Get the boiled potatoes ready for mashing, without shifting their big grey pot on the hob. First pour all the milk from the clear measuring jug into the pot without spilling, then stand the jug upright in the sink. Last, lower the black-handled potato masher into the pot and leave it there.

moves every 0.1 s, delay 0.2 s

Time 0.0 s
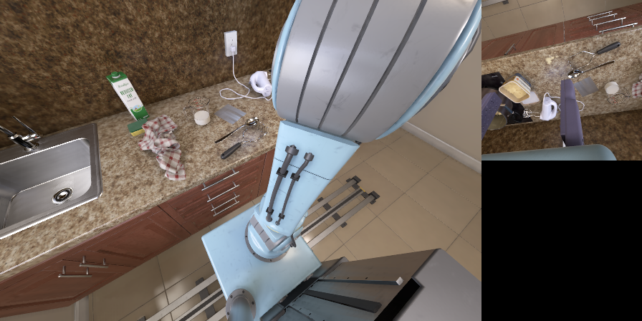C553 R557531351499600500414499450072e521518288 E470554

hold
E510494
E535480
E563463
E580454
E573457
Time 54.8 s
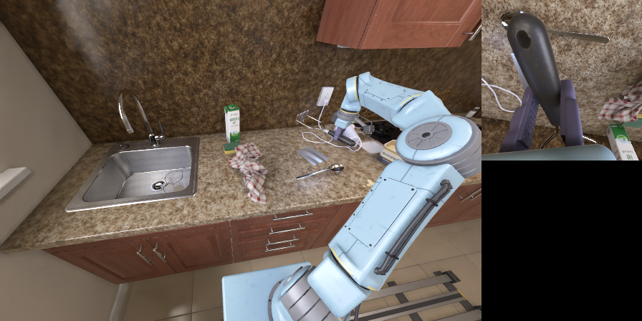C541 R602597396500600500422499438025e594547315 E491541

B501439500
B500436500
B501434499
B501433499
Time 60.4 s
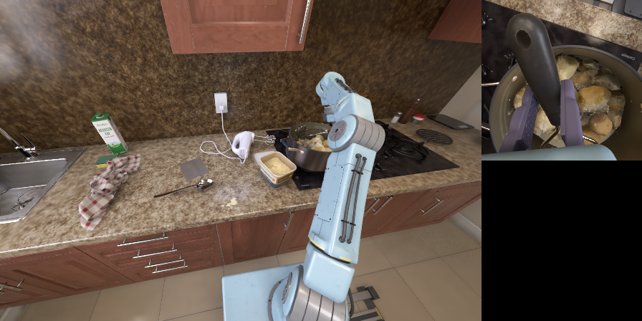C541 R607597403532587461423500437025e575560343 E491541

R499506500
R499505500
R500505500
R500506500e506502499
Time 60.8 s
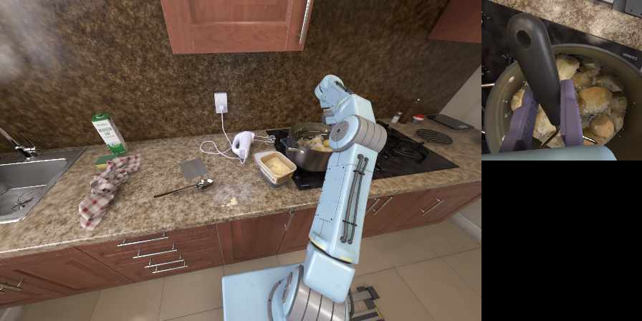C541 R607599403532587461423500437025e576560343 E491541

R500506500
R500506500
R500506500
R501506500
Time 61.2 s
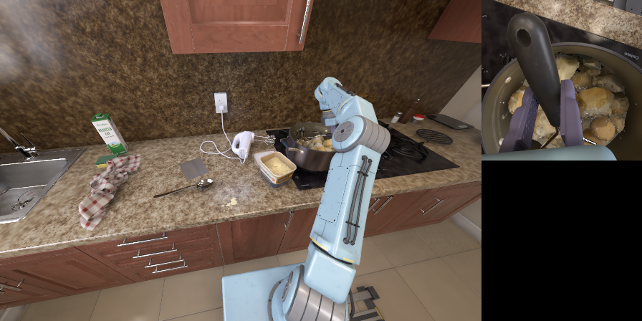C541 R607602403531587462423500437025e578561342 E491541

R501505500
R500505500
R500505499
R500506500
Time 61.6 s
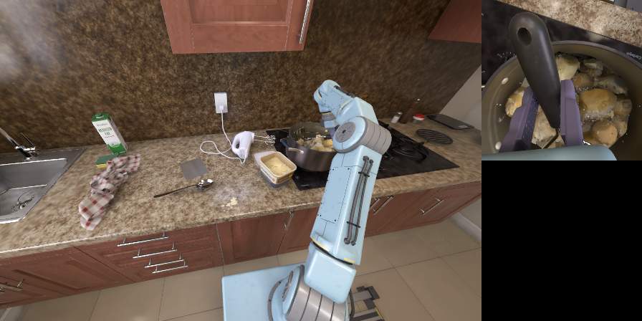C541 R607604403531587462423500437025e579561342 E491541

R500506500
R500505500
R500498500
hold
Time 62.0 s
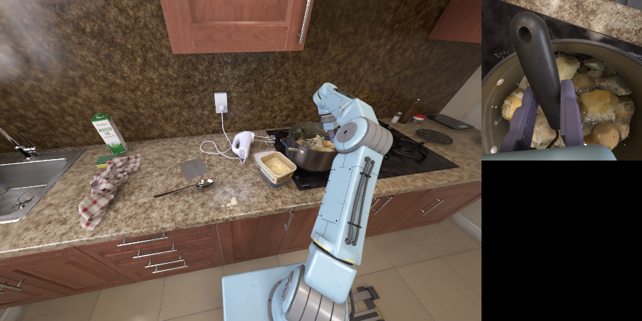C541 R607607403531587462423500437025e580561342 E491541

hold
hold
hold
hold
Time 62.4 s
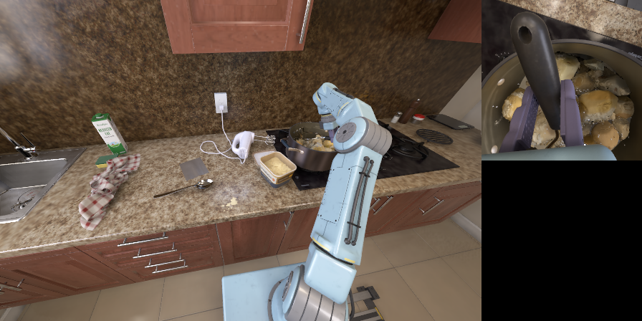C541 R607606403532587461423500437025e579561342 E491541

R500501499
R500502499502500501500
R502504498503500502500
R502506498504500503500
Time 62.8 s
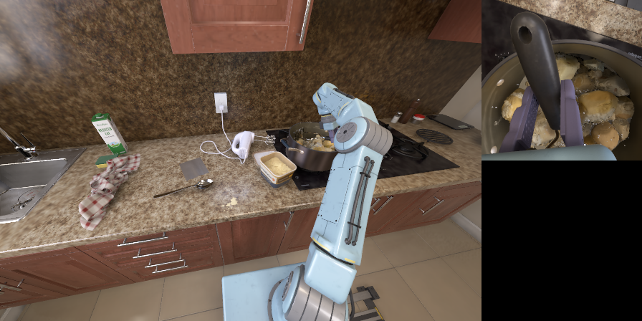C541 R607606403531587462423500437025e580561341 E491541

R502506498503500503500
R501504499502500502500
hold
hold
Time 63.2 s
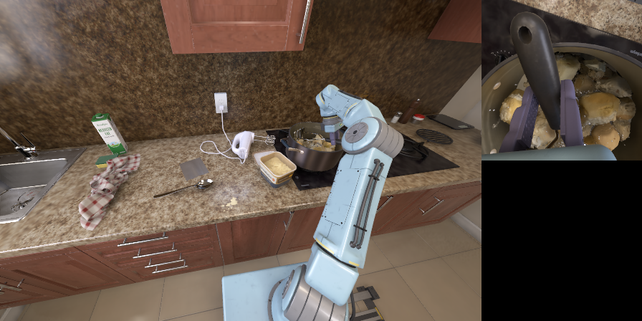C541 R608609402528590466423500437025e583560339 E491541

hold
hold
R499500499501500501522
hold
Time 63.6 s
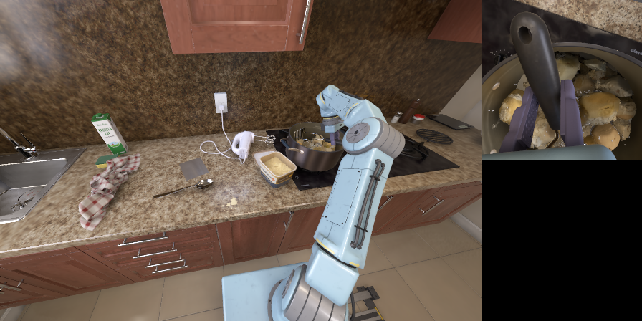C541 R608609402528590466423500437025e583560339 E491541

R499499499500500500500
R498499500
R497496500
R497492501
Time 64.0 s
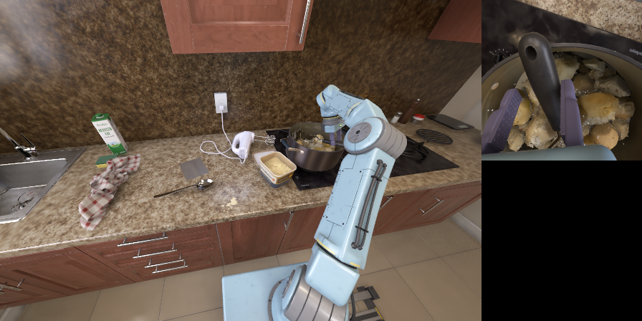C541 R607609402527590466423500437047e584560338 E491541

R495485503
R493478503
R491471495
R490469485
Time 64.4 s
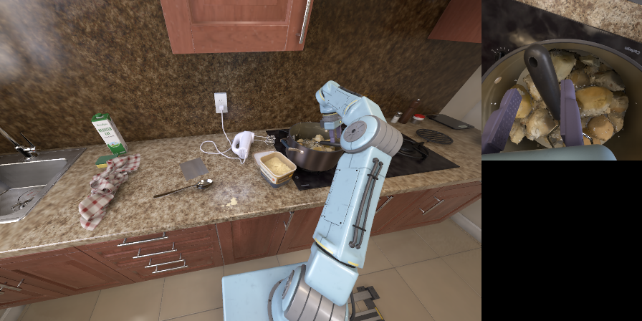C541 R605602403527590466423500437047e580558339 E491541

R492468473
R493470465e499469464
R493474463e500471463
R494479468
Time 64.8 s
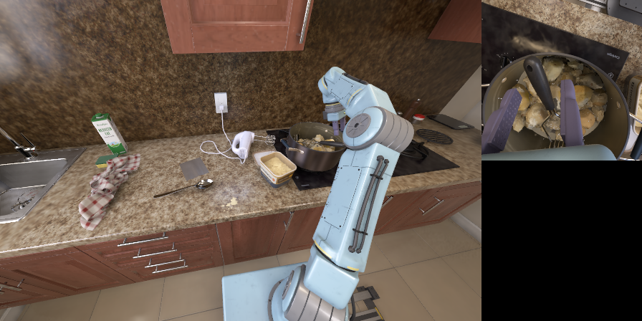C541 R601589392527590466423500437047e577547328 E491541

R496485478
R498491486
R499496494
hold
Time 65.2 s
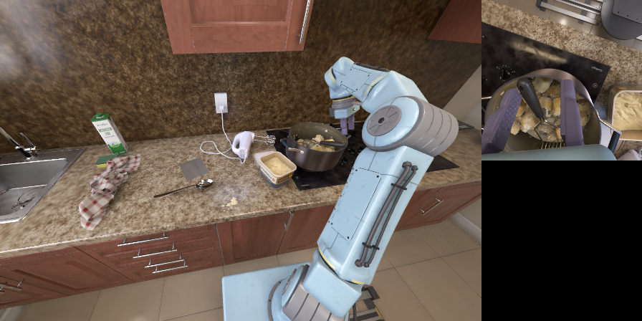C541 R599582382527590467423500437047e575539318 E491541

hold
hold
hold
hold
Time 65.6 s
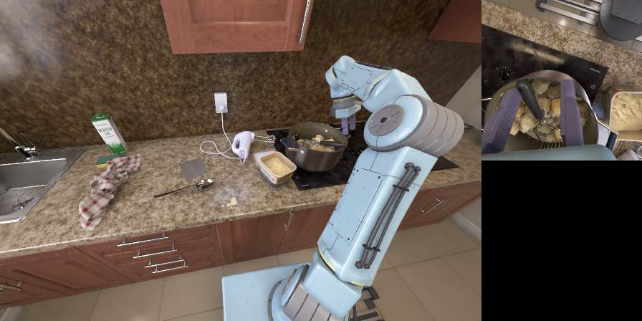C541 R599581381527590466423500437047e575539318 E491541

hold
hold
hold
hold
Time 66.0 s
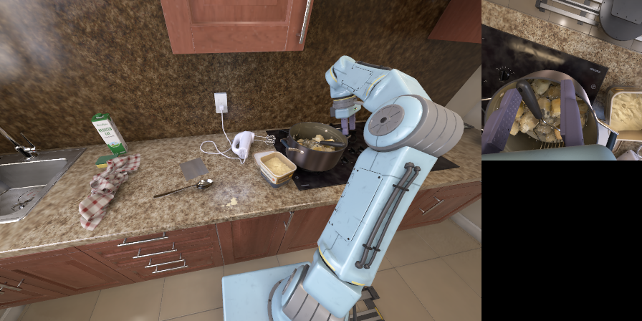C541 R599581381527590466423500437047e575539318 E491541

hold
hold
hold
hold
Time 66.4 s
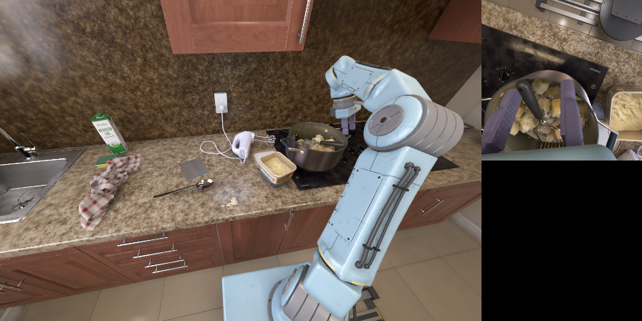C541 R599581381527590466423500437047e575539318 E491541

hold
hold
hold
hold
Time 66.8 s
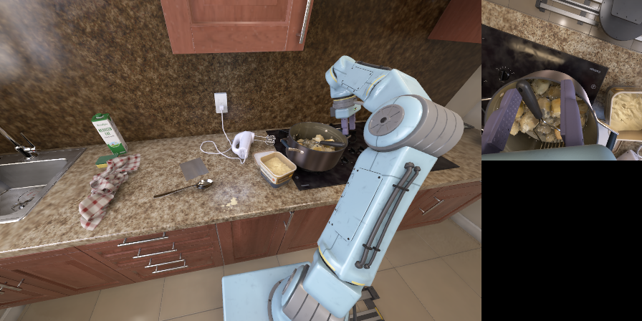C541 R599581381527590466423500437047e575539318 E491541

hold
hold
hold
hold
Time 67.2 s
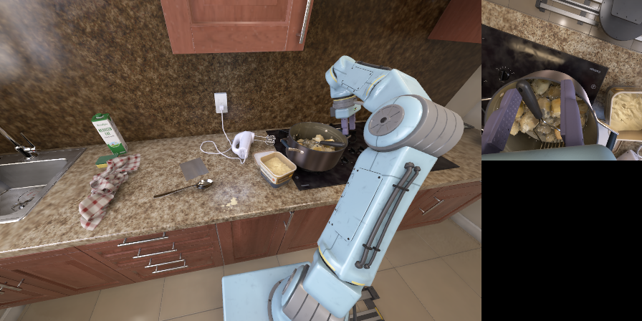C541 R599581381527590466423500437047e575539318 E491541

hold
hold
hold
hold
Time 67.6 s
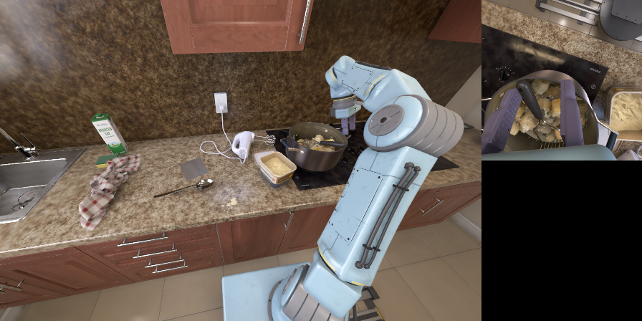C541 R599581381527590466423500437047e575539318 E491541

hold
hold
hold
hold
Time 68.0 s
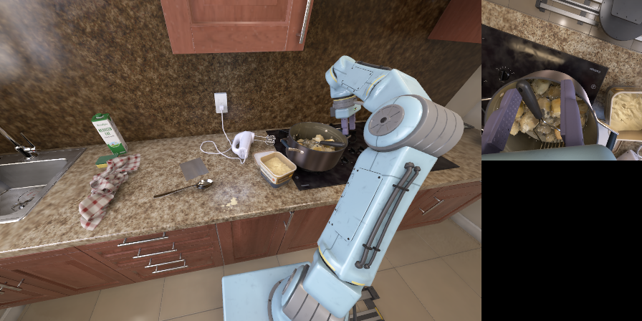C541 R599581381527590466423500437047e575539318 E491541

hold
hold
hold
hold
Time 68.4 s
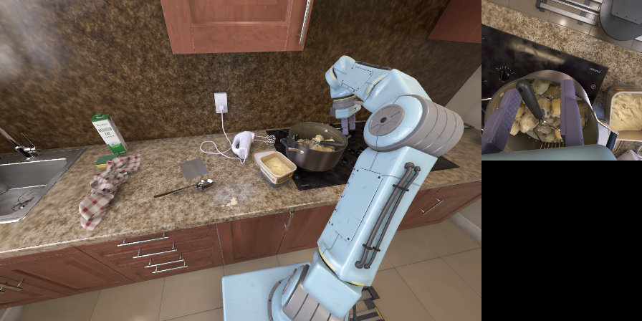C541 R599581381527590466423500437047e575539318 E491541

hold
hold
hold
hold
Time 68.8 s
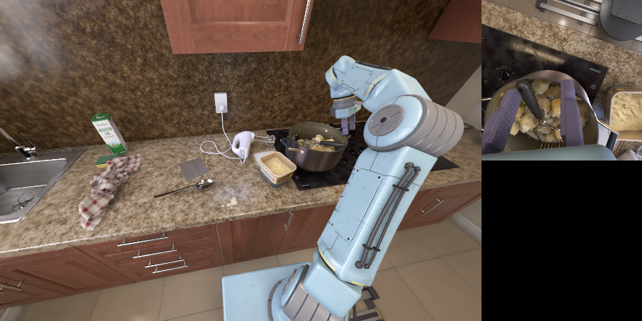C541 R599581381527590466423500437047e575539318 E491541

hold
hold
hold
hold
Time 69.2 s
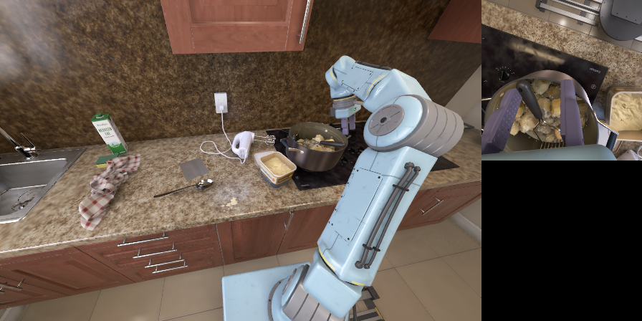C541 R599581381527590466423500437047e575539318 E491541

hold
hold
hold
hold
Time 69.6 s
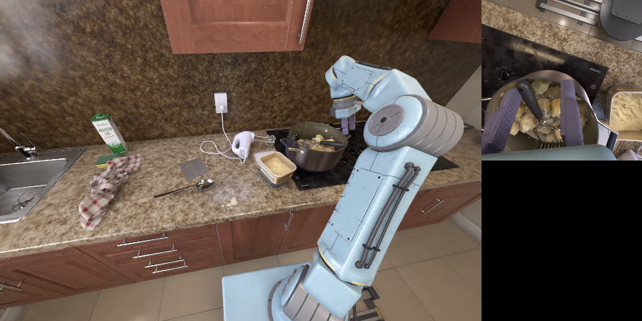C541 R599581381527590466423500437047e575539318 E491541

hold
hold
hold
hold
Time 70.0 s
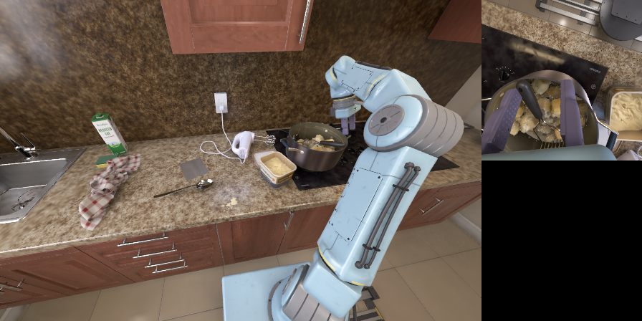C541 R599581381527590466423500437047e575539318 E491541

hold
hold
hold
hold
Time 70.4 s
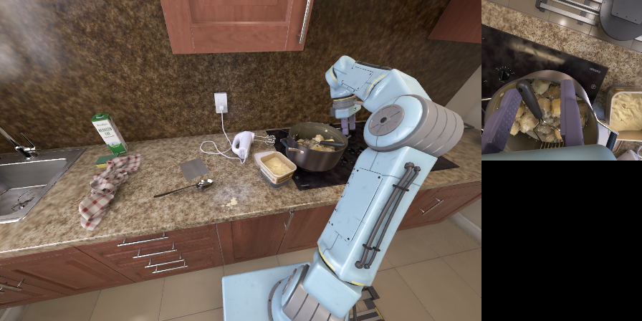C541 R599581381527590466423500437047e575539318 E491541

hold
hold
hold
hold
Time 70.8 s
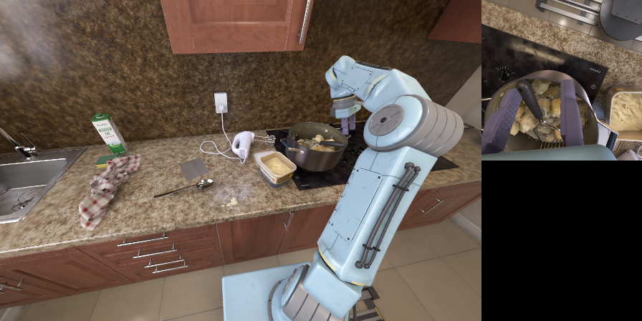C541 R599581381527590466423500437047e575539318 E491541

hold
hold
hold
hold
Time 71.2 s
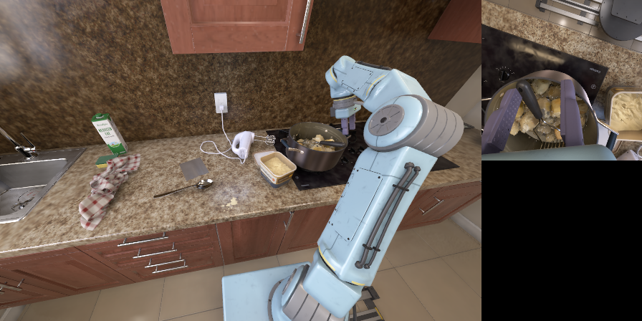C541 R599581381527590466423500437047e575539318 E491541

done
